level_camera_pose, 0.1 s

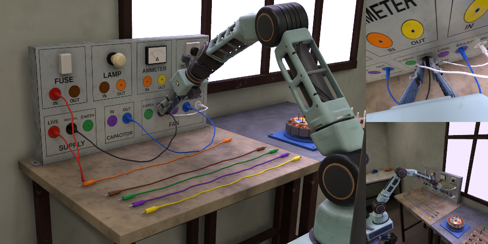R -46 390 1520, -47 70 54, 77 1 64, 18. Base. Camera 504, 1 28 96, 100 -2 0
R489598630453570554577501564018 B500500500

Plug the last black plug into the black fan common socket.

R489598630453570554577501564009
